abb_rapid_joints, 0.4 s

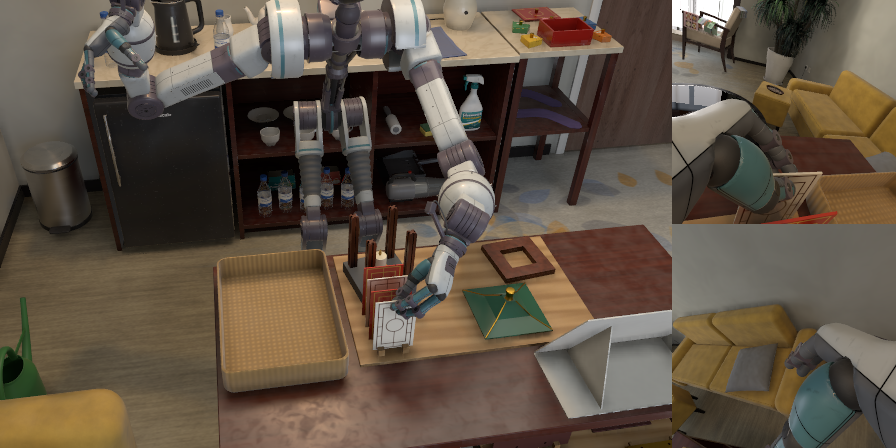R joints 9 59 85 129 71 -108 100, 394 -653 1257, 75 33 -58, 18 -94 -29, 119, tips 21 -14 152, 30 130 154, 6 130 155. L joints 85 11 -29 61 57 -55 34, 1011 -34 942, 0 -76 -65, -100 0 0, 0, tips 21 -50 153, 33 -68 154, 10 -68 154. Torso joints 403. Base. Camera 2075 -375 2015, -78 14 -61, 17 99 1
T_ROB_R: MoveAbsJ [8.5,59.2,85.2,128.8,71.4,-108.3,99.7], vmax, fine, tool0;
T_ROB_R: g_MoveTo 119.0;
T_ROB_R: Set_thumb [21.3,-13.6,151.9];
T_ROB_R: Set_index [29.9,129.6,153.6];
T_ROB_R: Set_middle [5.7,130.3,154.5];
T_ROB_L: MoveAbsJ [85.3,10.6,-29.5,61.3,56.8,-55.0,34.3], vmax, fine, tool0;
T_ROB_L: g_MoveTo 0.0;
T_ROB_L: Set_thumb [21.3,-50.2,152.6];
T_ROB_L: Set_index [32.7,-67.8,154.0];
T_ROB_L: Set_middle [9.5,-68.0,153.8];
Set_torso [402.6];
Set_base [0.0,0.0,0.0];

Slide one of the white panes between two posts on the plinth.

T_ROB_R: Set_thumb [21.2,-13.5,151.9];
T_ROB_L: MoveAbsJ [87.3,11.2,-30.3,62.3,57.2,-56.6,36.3], vmax, fine, tool0;
T_ROB_L: Set_thumb [24.5,-74.0,142.7];
T_ROB_L: Set_index [30.7,-57.2,149.6];
T_ROB_L: Set_middle [8.2,-57.6,148.6];
Set_base [-0.1,0.0,0.0];
